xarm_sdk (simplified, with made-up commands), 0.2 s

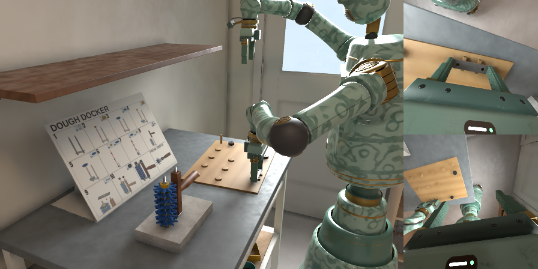R 495 -120 361, 0 0 -100, 0 -100 0, 110. L 367 219 26, -1 1 -100, 0 100 1, 77. Base. Camera 179 1216 552, 34 -87 -36, -93 -36 -1
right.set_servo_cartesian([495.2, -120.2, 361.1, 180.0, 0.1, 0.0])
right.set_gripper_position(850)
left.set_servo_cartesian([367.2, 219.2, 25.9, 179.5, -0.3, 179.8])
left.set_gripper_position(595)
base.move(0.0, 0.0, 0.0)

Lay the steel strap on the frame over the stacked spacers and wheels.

left.set_servo_cartesian([368.2, 222.0, 37.4, 179.5, -0.3, 179.8])
left.set_gripper_position(524)
